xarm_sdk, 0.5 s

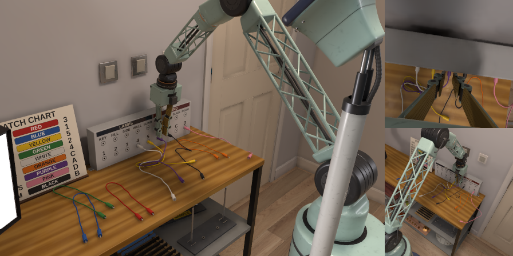R 885 -16 93, 13 0 -99, 0 -100 0, 25. Camera -284 1011 849, 62 -66 -43, -71 -70 4
arm.set_servo_cartesian([885.0, -16.1, 92.9, 179.8, -7.3, -0.2])
arm.set_gripper_position(122)

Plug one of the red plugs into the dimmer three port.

arm.set_servo_cartesian([778.2, 32.5, 124.4, 180.1, -7.2, 30.2])
